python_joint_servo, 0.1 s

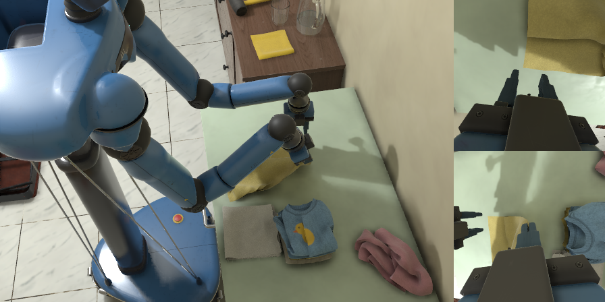R joints -14 14 116 2 -104 10, 550 -93 976, 41 13 -90, 10 -99 -10, 2. L joints -14 24 84 -1 -106 -83, 571 92 877, 5 0 -100, -99 12 -5, 39. Torso joints 685. Base. Camera 258 -890 2172, 4 58 -81, 99 -13 -5
right.servo_j([-0.242, 0.237, 2.019, 0.027, -1.817, 0.177])
right.gripper.move(0.002)
left.servo_j([-0.251, 0.423, 1.472, -0.012, -1.846, -1.446])
left.gripper.move(0.039)
torso.move(0.685)
base.move(0.000, 0.000, 0.000)

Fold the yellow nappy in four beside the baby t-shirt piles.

right.servo_j([-0.242, 0.238, 2.020, 0.027, -1.817, 0.178])
right.gripper.move(0.000)
left.servo_j([-0.251, 0.425, 1.456, -0.011, -1.836, -1.441])
